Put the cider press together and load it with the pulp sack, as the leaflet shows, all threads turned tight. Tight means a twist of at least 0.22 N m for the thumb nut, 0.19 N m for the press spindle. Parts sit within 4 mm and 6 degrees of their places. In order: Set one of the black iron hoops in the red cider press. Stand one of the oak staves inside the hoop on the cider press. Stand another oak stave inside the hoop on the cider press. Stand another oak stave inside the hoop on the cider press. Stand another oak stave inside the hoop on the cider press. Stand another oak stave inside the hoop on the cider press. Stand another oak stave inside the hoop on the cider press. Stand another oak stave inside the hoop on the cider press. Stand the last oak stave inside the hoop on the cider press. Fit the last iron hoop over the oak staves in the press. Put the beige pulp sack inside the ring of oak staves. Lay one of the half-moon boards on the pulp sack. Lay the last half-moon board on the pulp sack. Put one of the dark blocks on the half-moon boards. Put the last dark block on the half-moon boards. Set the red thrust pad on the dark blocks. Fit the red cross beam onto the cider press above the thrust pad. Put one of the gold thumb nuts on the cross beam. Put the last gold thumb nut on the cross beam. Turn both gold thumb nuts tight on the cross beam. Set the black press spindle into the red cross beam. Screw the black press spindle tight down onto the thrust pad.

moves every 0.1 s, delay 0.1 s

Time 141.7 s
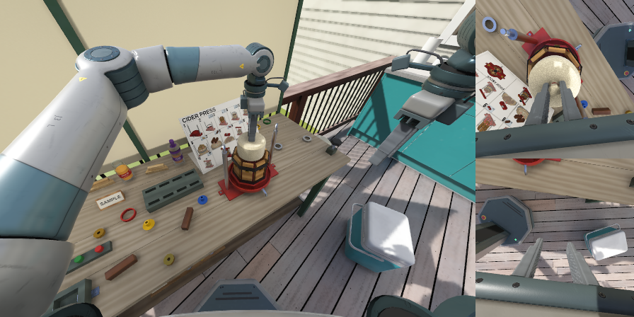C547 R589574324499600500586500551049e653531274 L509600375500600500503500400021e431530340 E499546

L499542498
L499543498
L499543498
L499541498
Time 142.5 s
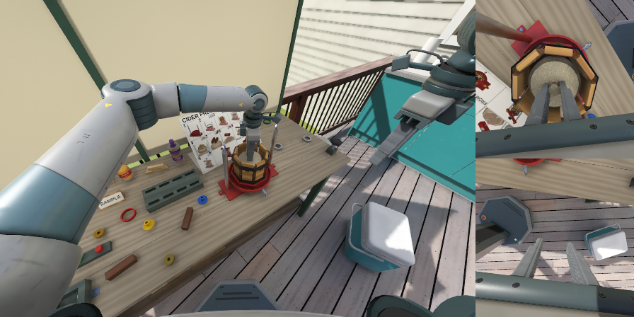C547 R589574324499600500586500551049e653531273 L509627375500600500503500400021e431546342 E499546

hold
L499499498
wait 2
L499497499
hold
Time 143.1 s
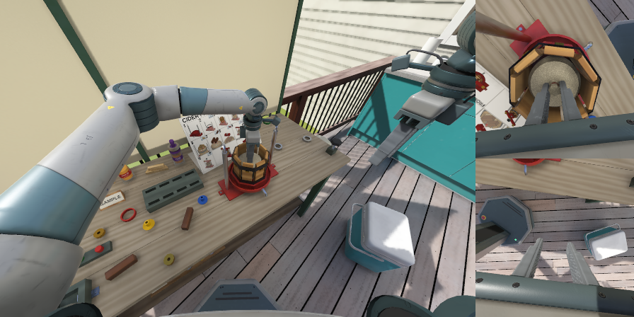C547 R589574324499600500586500551049e653531274 L509628375500600500503500400021e431548342 E499546

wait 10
L499499499500500500513
L499500498
L499501498
L499502498
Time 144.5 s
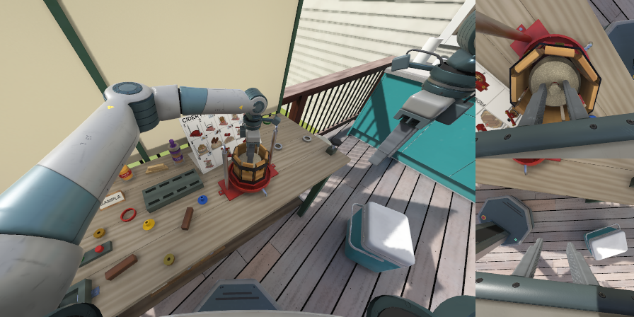C547 R589574324499600500586500551049e653531274 L509628375500600500503500400034e431548342 E499546

hold
hold
L499498498
L499490498
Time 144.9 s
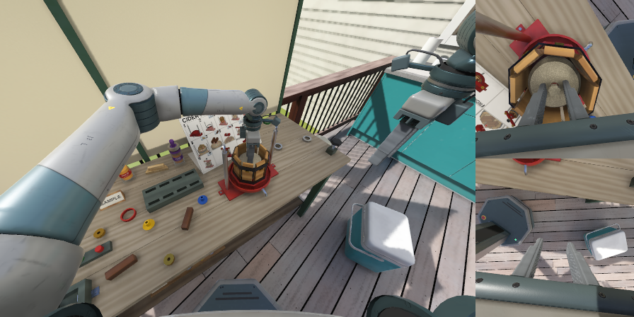C547 R589574324499600500586500551049e653531274 L509629375500600500503500400034e432548343 E499546

L499479498
L499458499
L497441499
L481439498501498500500
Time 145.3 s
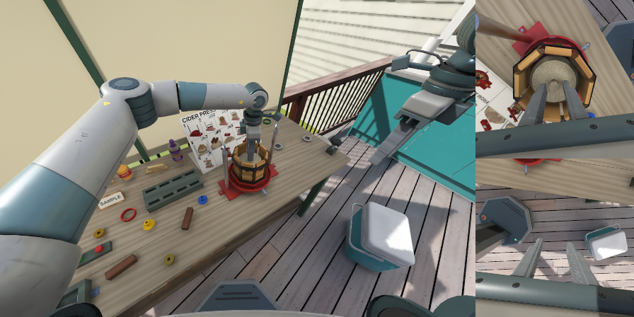C547 R589574324499600500586500551049e653531274 L509621375500600500503500400034e431545342 E499546

L461448497501497500500
L438470496500495500500
L424488496500494499500
L417502496499493500500
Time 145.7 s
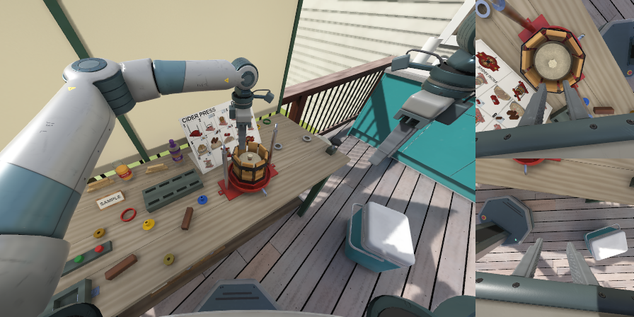C547 R589574324499600500586501551049e653531274 L497606375500600501506501400034e421535341 E499546

L416507495499493500500
L416508495499493500500e432504477
L416508494500493500500
L415508495500493500500
